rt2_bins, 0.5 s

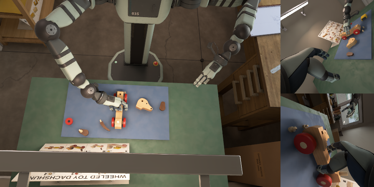R 538 -107 50, 37 23 -90, -6 97 22, 50, tips 13 8 104, 20 71 106, 6 71 105, -8 34 55. L 420 284 187, 26 -23 -94, -72 60 -35, 62, tips 13 -2 105, 20 -77 105, 5 -76 105, -8 -34 55. Base. Camera 795 -55 1065, -32 6 -95, -1 100 6

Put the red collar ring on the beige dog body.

0 131 113 165 127 132 121 96 128 128 128 128 128 128 128 128 128 128 128 128 128 128 128 128 128 128 58 128 128 128 128 128 128 128 128 128 128 128 128 128 128 128
